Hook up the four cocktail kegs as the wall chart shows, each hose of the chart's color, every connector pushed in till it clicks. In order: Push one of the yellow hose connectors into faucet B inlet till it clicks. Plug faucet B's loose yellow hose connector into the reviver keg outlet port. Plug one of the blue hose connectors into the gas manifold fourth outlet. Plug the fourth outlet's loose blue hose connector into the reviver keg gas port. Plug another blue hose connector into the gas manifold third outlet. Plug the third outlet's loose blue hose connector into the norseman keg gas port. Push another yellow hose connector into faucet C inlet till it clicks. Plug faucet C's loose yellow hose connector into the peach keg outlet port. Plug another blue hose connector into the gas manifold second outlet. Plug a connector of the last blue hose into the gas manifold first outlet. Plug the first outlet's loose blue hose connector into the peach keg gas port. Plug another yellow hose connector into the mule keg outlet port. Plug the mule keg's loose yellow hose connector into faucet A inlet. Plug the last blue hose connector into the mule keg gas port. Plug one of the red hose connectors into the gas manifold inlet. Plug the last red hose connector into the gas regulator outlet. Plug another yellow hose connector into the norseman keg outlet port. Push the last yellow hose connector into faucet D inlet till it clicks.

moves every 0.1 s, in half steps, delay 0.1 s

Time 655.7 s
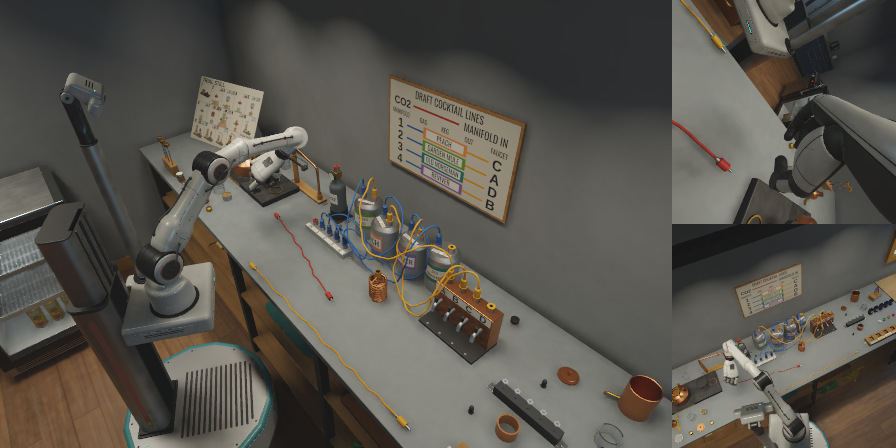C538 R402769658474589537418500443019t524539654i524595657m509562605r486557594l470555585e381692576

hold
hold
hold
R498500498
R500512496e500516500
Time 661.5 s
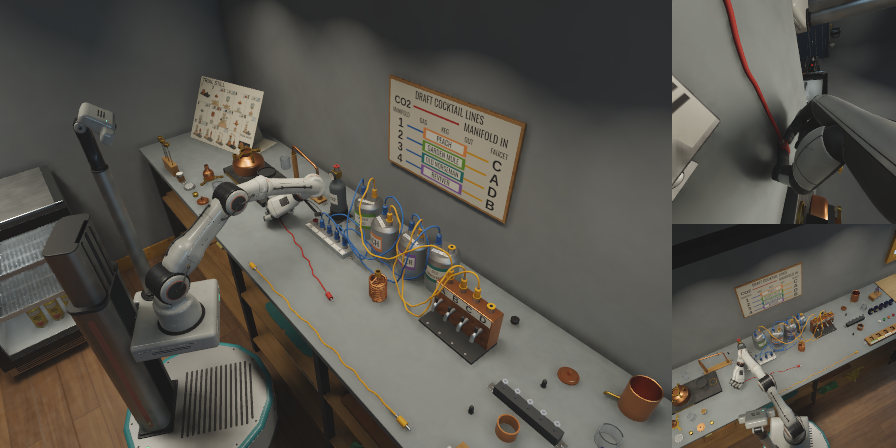C538 R410810664466573559413500451002t524550654i525584656m509562599r486557589l470556580e391723575

Rm500500496r500501496l500501497
Rm500500496r500501496l500501497
Rm500500496r499501496l500501497
Rm500500496r499501496l500501497
Rm500501496l500501497
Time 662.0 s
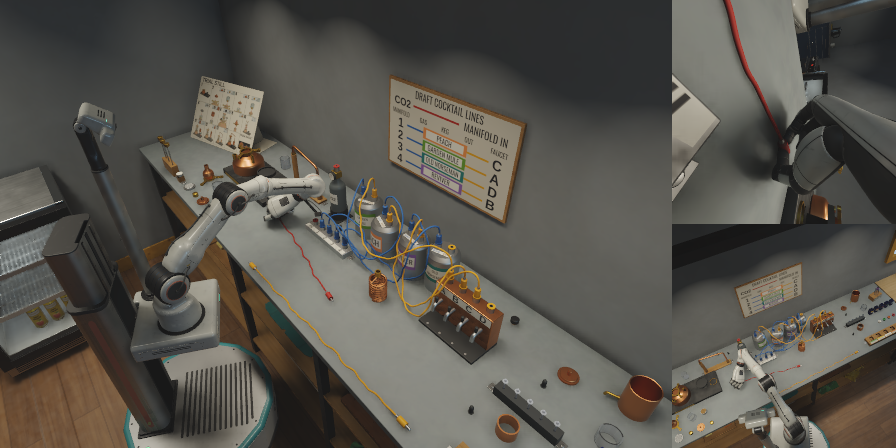C538 R410810664466573559413500451002t525550654i525584656m509562592r486558582l470558574e391723575

Rr500502498
R498496496m500502498l500501499
R495478494
R489456489500498498500t502521489i504478488r499502499
R476450481497490492500t502517492i504482491m500501499r499502498l500500499
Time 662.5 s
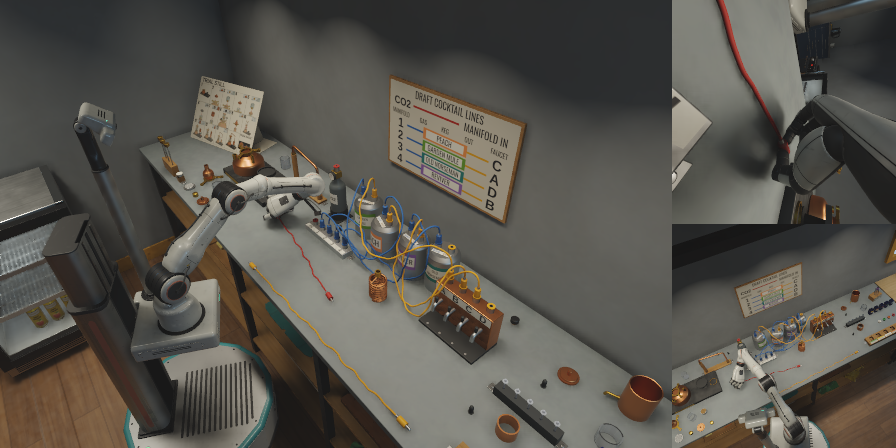C538 R409805663467573559413500450003t525550654i527584657m509564589r486560580l469560572e389720574

R465460476494482485500t501513494i501486493m500501498
R459474472492476481500t502511495m500500499
R458484470490472479500t503514493i500485491
R467492472490470479500t504517492i503483490m500500501
R475494473492470479500t504520490i504481489m500500501l501500501
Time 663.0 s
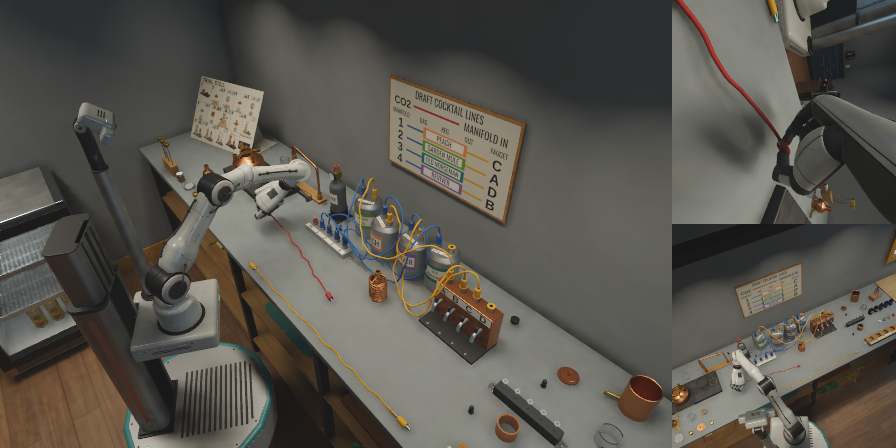C538 R400800655469582548427511433003t524549654i525583657m509564588r485561579l468560571e379710572

R489492471492470479500t504522488i505479487
R503490472494470479500t504523488i505478487
R517488472494470481500
R527488471496468482500
R537486474498468482500
